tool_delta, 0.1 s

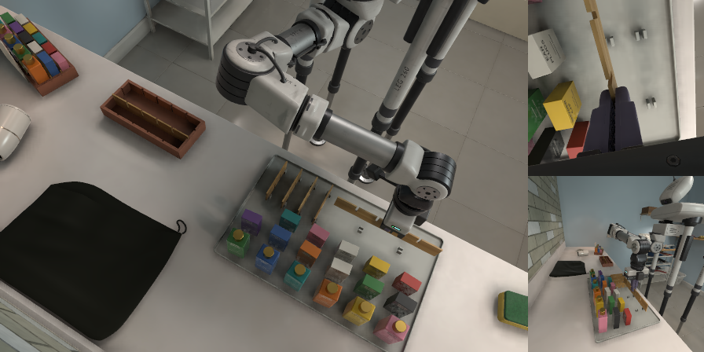R 312 802 311, -1 100 0, 49 0 87, 2. Base. Camera 901, 5 89 46, 100 -5 0

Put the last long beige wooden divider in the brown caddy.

R550501479500500501498 B500500500
